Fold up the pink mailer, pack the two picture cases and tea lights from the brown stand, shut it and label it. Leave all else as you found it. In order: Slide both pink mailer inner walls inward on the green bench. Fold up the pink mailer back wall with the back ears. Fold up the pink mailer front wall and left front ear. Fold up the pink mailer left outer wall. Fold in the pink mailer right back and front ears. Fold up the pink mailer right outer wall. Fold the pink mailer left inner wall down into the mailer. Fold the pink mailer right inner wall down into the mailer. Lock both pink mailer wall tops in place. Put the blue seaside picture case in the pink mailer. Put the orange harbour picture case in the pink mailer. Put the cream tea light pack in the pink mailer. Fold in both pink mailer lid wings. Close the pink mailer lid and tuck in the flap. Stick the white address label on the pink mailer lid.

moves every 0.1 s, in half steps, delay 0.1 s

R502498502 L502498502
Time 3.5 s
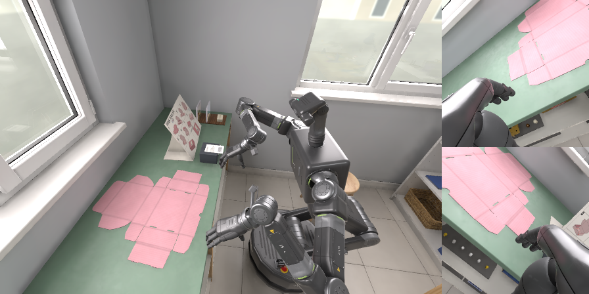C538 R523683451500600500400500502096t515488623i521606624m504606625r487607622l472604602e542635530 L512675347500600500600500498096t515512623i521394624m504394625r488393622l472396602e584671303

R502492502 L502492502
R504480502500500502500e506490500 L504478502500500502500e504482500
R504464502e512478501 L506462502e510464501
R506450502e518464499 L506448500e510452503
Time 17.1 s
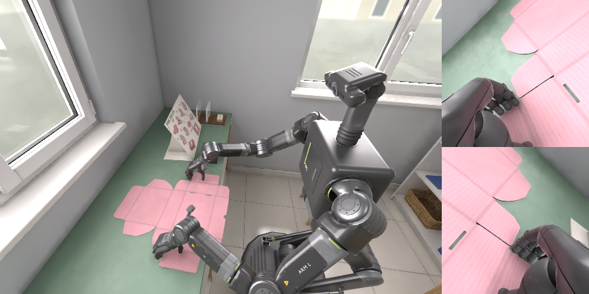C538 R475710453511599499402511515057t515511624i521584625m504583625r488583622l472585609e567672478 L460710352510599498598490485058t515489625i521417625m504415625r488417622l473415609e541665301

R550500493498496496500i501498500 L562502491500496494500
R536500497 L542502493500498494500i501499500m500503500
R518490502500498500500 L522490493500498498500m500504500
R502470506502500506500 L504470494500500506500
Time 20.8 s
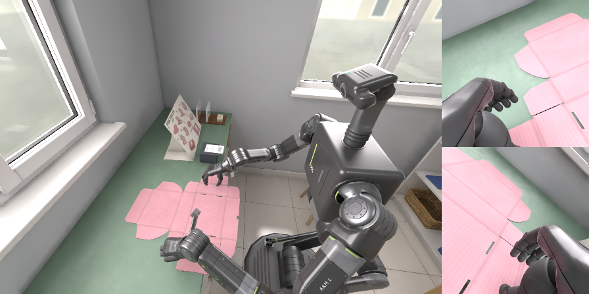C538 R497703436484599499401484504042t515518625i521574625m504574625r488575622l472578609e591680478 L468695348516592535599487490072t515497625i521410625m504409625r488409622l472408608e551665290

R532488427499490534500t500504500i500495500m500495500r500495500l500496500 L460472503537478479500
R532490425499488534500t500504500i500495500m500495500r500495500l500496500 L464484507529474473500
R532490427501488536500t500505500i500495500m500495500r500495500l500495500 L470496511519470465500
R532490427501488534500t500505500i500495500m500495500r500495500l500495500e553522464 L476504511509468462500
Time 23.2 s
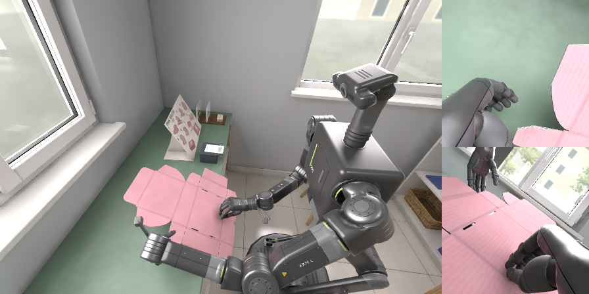C538 R511716396434574491426433490000t515543624i521552626m504550625r488551622l472553609e622692452 L453694354530562573569433528072t515497625i521410625m504409625r488409622l472408608e533655309

Rt501507497i499494498m501498499
Rt503519491i499487495m501495497 L500500504502500500500
Rt504530484i498481491m501492495 L503512520512500496500
Ri497481491 L505524538522500491500
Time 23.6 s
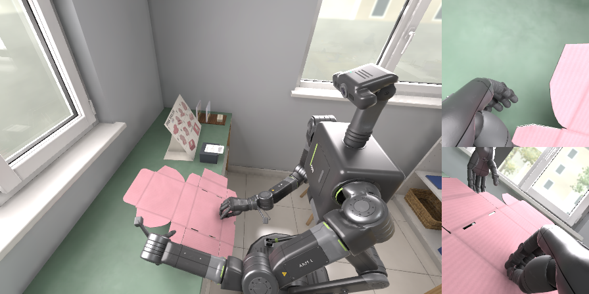C538 R511715396434574491426433490000t515545623i523551626m504550625r488551622l472553609e623692452 L453694355530561574569433527072t515497625i521410625m504409625r488409622l472408608e533655309

Rt505527485 L506520554526500489500
L506506562526500489500
L508498564526500489500
Rt505525486 L508498558524500489500
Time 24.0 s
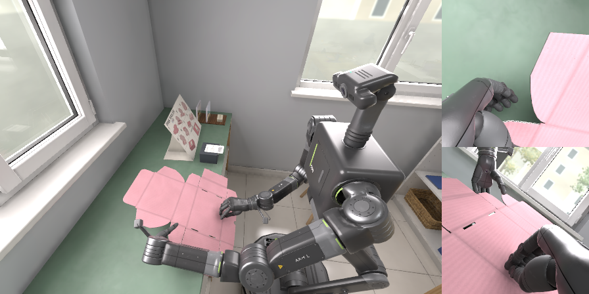C538 R511715396434574491426433490000t514548622i522550626m504550625r488551622l472553609e623692452 L455697367535543583563423513072t515497625i521410625m504409625r488409622l472408608e532655316

L505498536514500494500
Rt504522488i497484492m500493496 L502498514
Rt503514493i498489495m500495498 L500498502
Rt502506497i499494498m500498499
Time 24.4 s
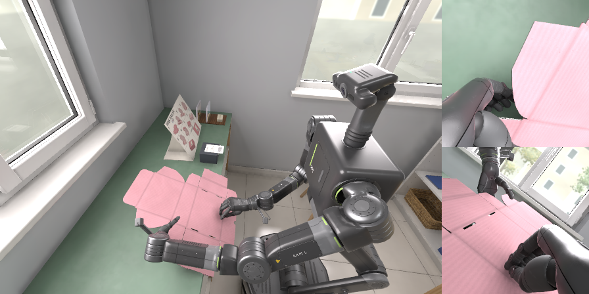C538 R511715396434574491426433490000t514548622i522550625m504550625r488551622l472553609e623692452 L456697373536534587560420507072t515497625i521410625m504409625r488409622l472408608e531655321

R498496502t501497500i499499500m500500501 Lt500498500i500502500m500503500r500503500l500502501
R496474498t500497500i499499500 Lt500492500i500508500m500508500r500508500l500505501
R488450492t500498500m500501501 Lt500497500i500501500m500501500r500506500l500505501
R463444483t501505498i500495498m501499499 Lt500486500i500507500m500503500r500505500l500505500
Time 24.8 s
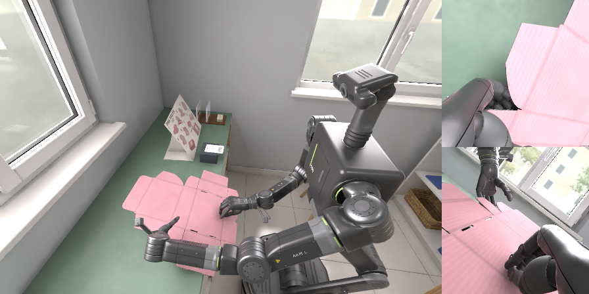C538 R510712396434574491426433490000t514543622i522552626m503550625r488551622l472553609e622692452 L455697373536534587560420507063t515493625i521414625m504414625r488414622l473412609e531655321

R437456478t503518492i499489495m501496497 Lt501476497i499512499m500505499
R421474474t505529485i498483491m501492495 Lt502467494i499517499m500509499
R421492472i497484492m501492496e423500472 Lt502478495i500511499m500506499
R447514478e449498473 Lt499517502i501495501m500501501r500502500l500502500
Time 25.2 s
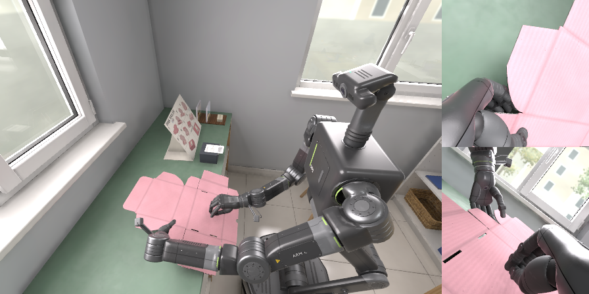C538 R497705391434574491426433490000t512548621i520550625m503550625r488551622l472553609e609693449 L455697373536534587560420507026t517465621i520427625m504420624r488417622l473415609e531655321

R478532485t507525488i500482492 Li501489501
R496540488t506521489i502484493m501492496 Li501489500
R500542490t504512494i501489496m501495498e498502486 L504498502502500502500
R502534492t503503497i502492497m501496499r500496500l500498500e494500498 L504502498504504512500t500502500
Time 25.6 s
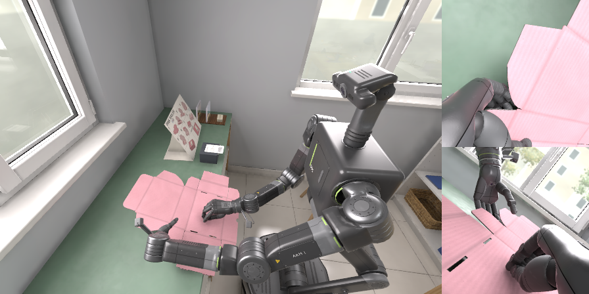C538 R491710387433574492427432490000t511549621i518551625m502552625r488551622l472553609e603693443 L456697373536535587560420507054t515486624i521415625m504419626r488419622l473417609e531655321

Rt503495500i504496499m501498500l500496500 L504504496507508524500i500503500
Rt502497501i500495499m501496500 L508498496509512532500i500505500m500503499
R502522496 L516490494511512534500i500507500
Rt502499501r500498499 L522484493511512534500i500508500m500504499
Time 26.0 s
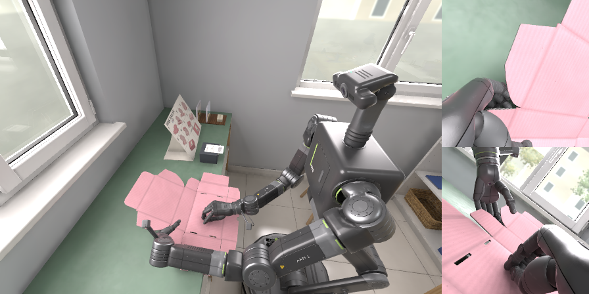C538 R491711387432573492428432490000t513547620i523550625m502553625r487548622l472550610e602693443 L457698372536536586571429500057t515487624i521413625m504417626r488419622l473417609e535660318

Rt503499501i499495498m501496499 L524486493511514534500i500509500
L524488491511514536500i500510500m501504499
Rt503500501 L524490493509514534500m501504499
L524492493509514534500i501509500
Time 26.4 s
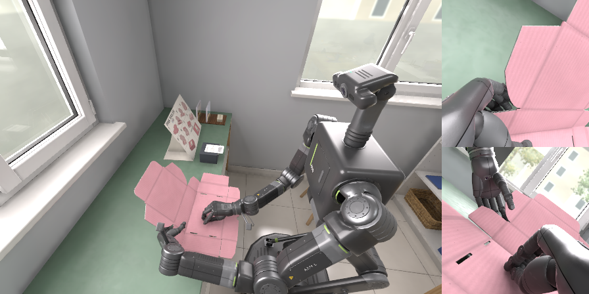C538 R491712387432573492427432490000t512548620i523548625m503553626r487547622l472549609e602693443 L462695371534539585587453487053t515487624i521417625m504420625r488419622l473417609e543669313

L524496493511516534500e529522481
L524498493511516534500e528520485
L524498495507516532500m500501500
L524496497501518532500
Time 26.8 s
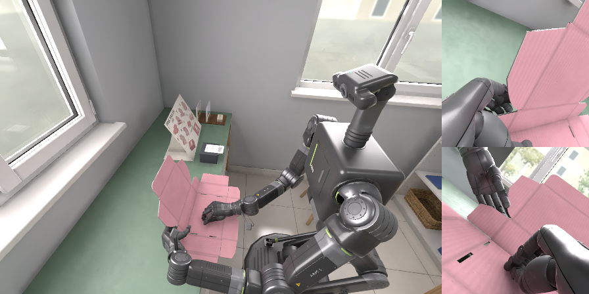C538 R491712387433573491427432490000t512548621i523548625m503553626r487547622l472549609e602693443 L467695369533542584594476475051t515487624i521421626m504422625r488419622l473417609e550673309

L522498499495522530500m500499500
Rt503500501i498495498m501495498 L520496501491524528500
L520498503489522528500m500498500
L520500503489524528500
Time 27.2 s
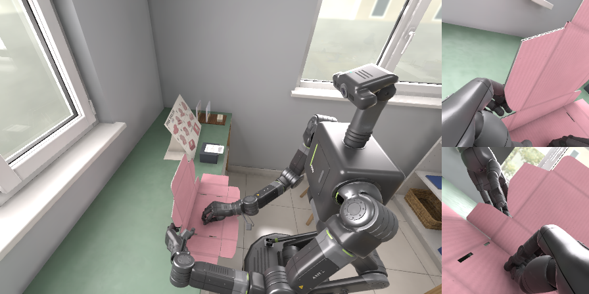C538 R491712387433574491427432490000t512548621i522548625m503553626r487547621l472549609e602693443 L471694368535553577592496461051t515487624i521422625m504421625r488419622l473417609e552675308

L520504503491526526500i500503499
L520504503491526526500m500500501
L518504503491524526500i500501500
L518506503489526524500
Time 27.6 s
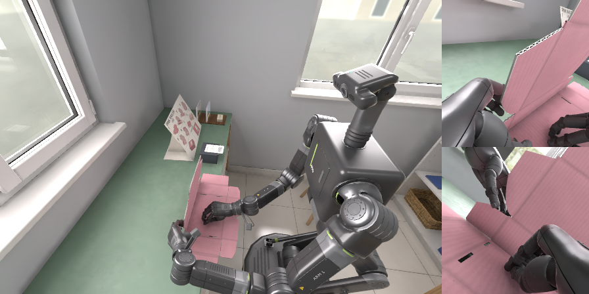C538 R491712386433574491427432490000t512549621i522549625m503553626r487547621l472549609e602693443 L475695368535566567583511445051t515487624i521423625m504420625r488419622l473417609e552675307

L516506502489526524500i500500501
L514506502491528524500i500501500
L514508504491528524500i500501500
L514508504491528524500
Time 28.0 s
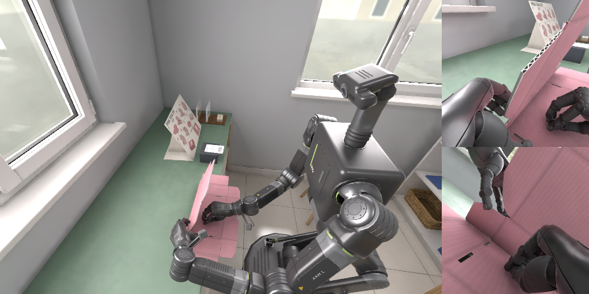C538 R491712386433574491427432490000t512549621i522549625m503553626r487547621l472549609e602693443 L478697368534577555568520429051t515487624i521421625m504420626r488419622l473417609e551674306

L514508504491528522500
L512508504491530522500i501500500
L510510506491530522500
L510510506491530520500
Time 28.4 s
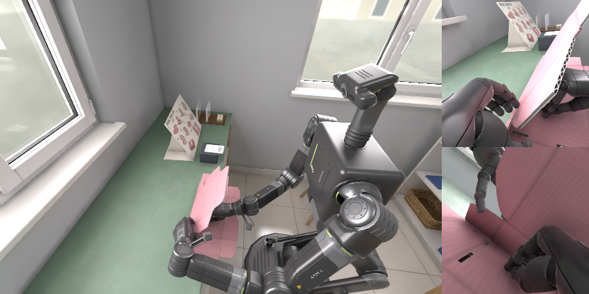C538 R491712386433574491427432490000t512549621i522549625m503553626r487547621l472549609e602693443 L481699368530585542548525416051t515487624i521421625m504420626r488419622l473417609e549672306

L510510506491526518500
L506506504494516512500
hold
Li500499500
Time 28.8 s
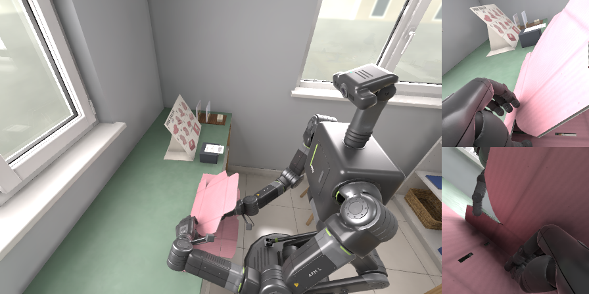C538 R491712386433574491427432490000t512549621i522549625m503553626r487547621l472549609e602693443 L482700368526591534531525408052t515487624i521420625m504420626r488419622l473417609e547671307

hold
L498500500500498498500
L494496500504486488500
L488492498507472478500
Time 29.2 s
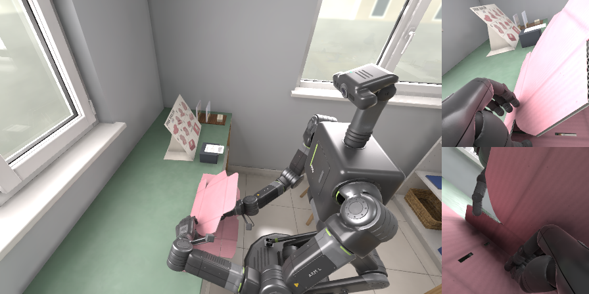C538 R491712386433574491427432490000t512549621i522549625m503553626r487547621l472549609e602693443 L482700368526590535533525409052t515487624i521419625m504420626r488419622l473417609e547671307

L484490496511466472500
L484488496511464472500i500501500
L484490496511464472500i500502500
L484490496511464472500i499503500
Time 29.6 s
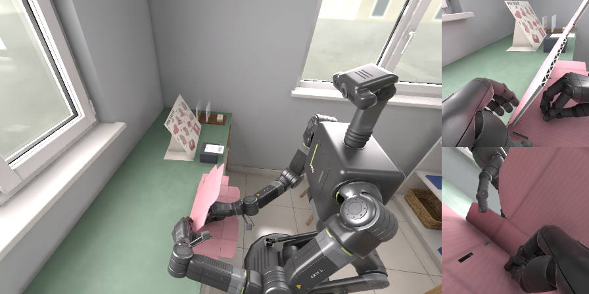C538 R491712386433574491427432490000t512549621i522549625m503553626r487547621l472549609e602693443 L480698368533581549559523423053t515487624i521418625m504420626r488419622l473417609e549672307

Rt504499501 L482492499511466470500
L480494501511468468500
L478496501511470466500i500503500
L478496499511470466500
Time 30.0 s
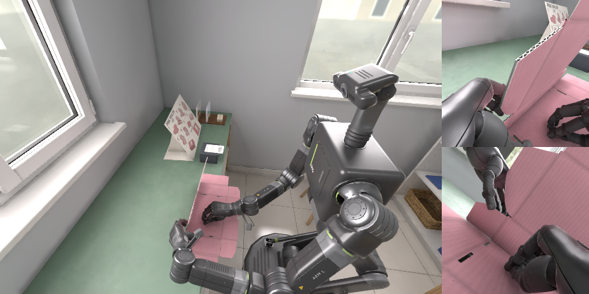C538 R491712386433574491427432490000t512549621i522549625m503553626r487547621l472549609e602693443 L476696368536568564580512441052t515487624i520419625m504420626r488419622l473417609e552674307

L478496499511468468500
L478498501511468466500
L476500505507472464500i501501500
L472500505503474462500
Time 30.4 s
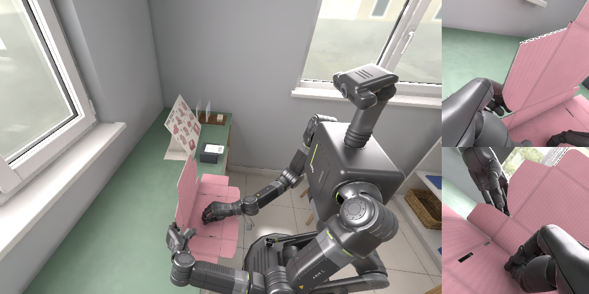C538 R491712386433574491427432490000t512549621i522549625m503553626r487547621l472549609e602693443 L471695369536552577592494462051t515487624i521421625m504420626r488419622l473417609e552675308

L472500505501474462500
L472504501501478466500i500500501
L478512489500488488500i500499500
L483518474496500514500
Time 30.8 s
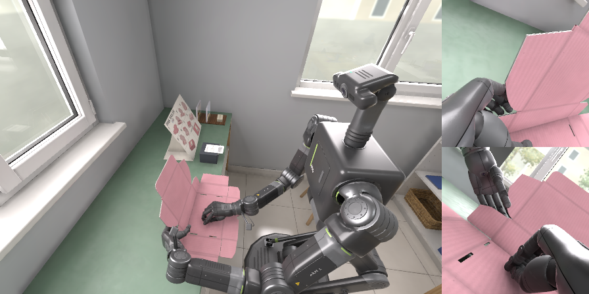C538 R491712386433574491427432490000t512549621i522549625m503553626r487547621l472549609e602693443 L466695369535543583593472476051t515487624i521421626m504420626r488419622l473417609e549673310

L489526464495508532500
L493528460493512540500
L495528462491514544500
L495522468491514546500
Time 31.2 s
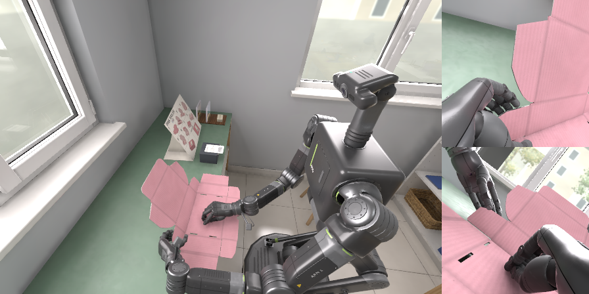C538 R491712386433574491427432490000t512549621i522549625m503553626r487547621l472549609e602693443 L463701361528553580596492472052t515487624i521420625m504420626r488419622l473417609e550673309

L495518476487514544500
L496514484485514542500
L496510488483512543500
L498510490483512543500
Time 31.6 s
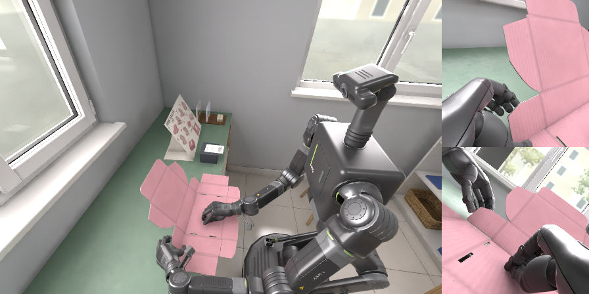C538 R491712386433574491427432490000t512549621i522549625m503553626r487547621l472549609e602693443 L462705356516568572590519461052t515487624i521420625m504420626r488419622l473417609e551674307

L500510490481512541500
L502510490479512539500
L512502492471508535500
L522496493465504529500
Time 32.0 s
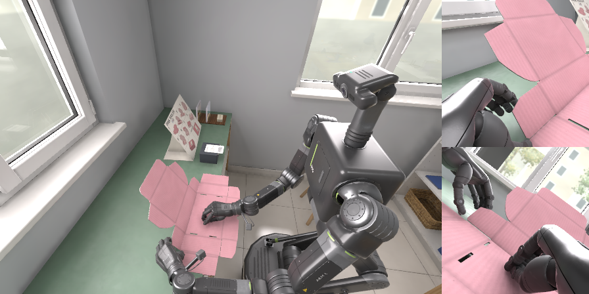C538 R491712386433574491427432490000t512549621i522549625m503553626r487547621l472549609e602693443 L462707353500580560578538450052t515487624i521420625m504420626r488419622l473417609e555676306

L530490495461502523500
L538490501461502521500
L561484520463498519500i500501500
L577480544466494515500
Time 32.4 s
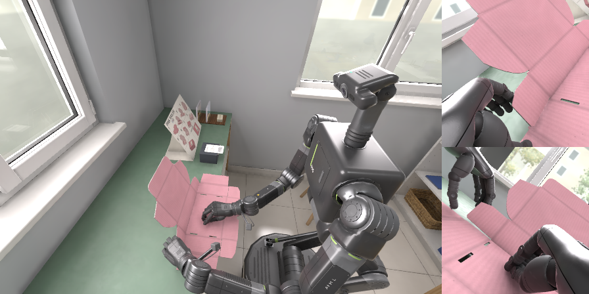C538 R491712386433574491427432490000t512549621i522549625m503553626r487547621l472549609e602693443 L469706352485593535571535438052t515487624i521419625m504420626r488419622l473417609e563679299

L566482560480484513500i500501500
L544490565494476510500
L524496565502476508500
L510500562504480508500
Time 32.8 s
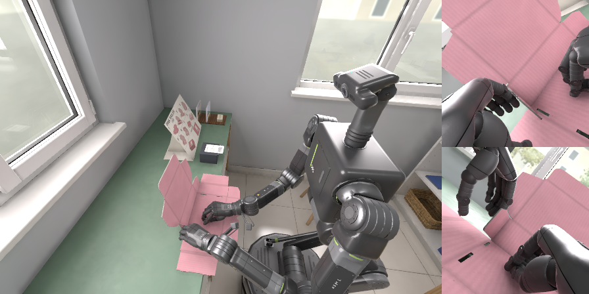C538 R491712386433573491427432490000t512549621i522549625m503553626r487547621l472549609e602693443 L481703363473594521575534444052t515487624i521420625m504420626r488419622l473417609e576685302

L502504562504482508500
L502504552504484508500e522516555
L510500502502484506500e524506505
L512496444500484502500
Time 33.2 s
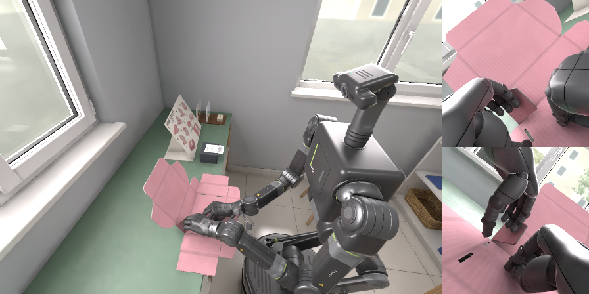C538 R491712387433573491427432490000t512549621i522549625m503553626r487547621l472549609e602693443 L482703374465591520580540455051t515487624i521421625m504420626r488419622l473417609e581690315

L501500412500490500500i500499500
L485502414
L484502446
L491502480
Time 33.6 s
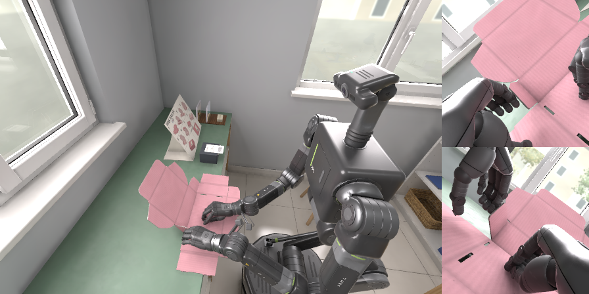C538 R491712386433573491427432490000t512549621i522549625m503553627r487547621l472549609e602693443 L482703357463591517582541460052t515487624i521420625m504420626r488419622l473417609e586689305

hold
L498500502500498500500
hold
hold
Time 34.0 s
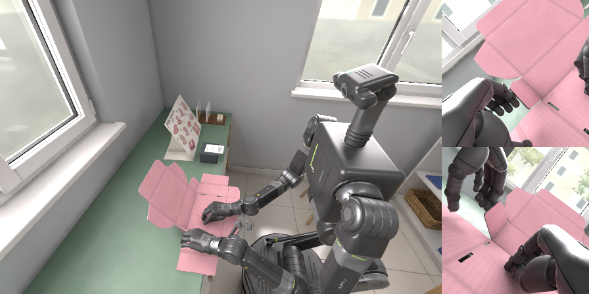C538 R491712386433573491427432490000t512549621i522549625m503553627r487547621l472549609e602693443 L481703356463591518582541461052t515487624i521420625m504420626r488419622l473417609e585688303

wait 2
L498502502
L496504502
L496504502
hold
